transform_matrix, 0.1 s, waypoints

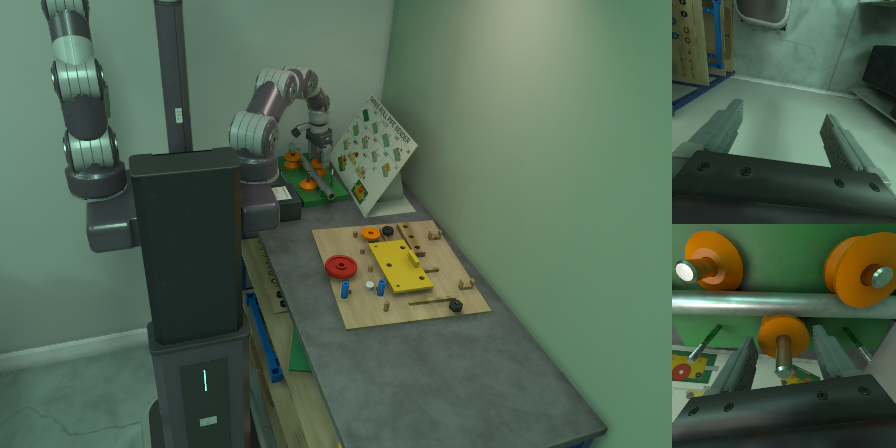R 492 -521 86, 3 -9 -100, 95 31 0, 68. L 387 207 366, 0 0 -100, 0 100 0, 94. Base. Camera -1200 84 1082, 75 -31 -58, -33 -94 8
right matrix: -0.310 0.951 0.025 0.492 0.947 0.311 -0.085 -0.521 -0.089 -0.002 -0.996 0.086; gripper: 0.068
left matrix: -1.000 0.000 -0.002 0.387 0.000 1.000 0.001 0.207 0.002 0.001 -1.000 0.366; gripper: 0.094
base: 0.000 0.000 0.000

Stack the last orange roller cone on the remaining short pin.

right matrix: -0.317 0.948 0.013 0.491 0.944 0.317 -0.090 -0.521 -0.090 -0.016 -0.996 0.107
left matrix: -1.000 0.000 -0.001 0.387 0.000 1.000 0.000 0.208 0.001 0.000 -1.000 0.366
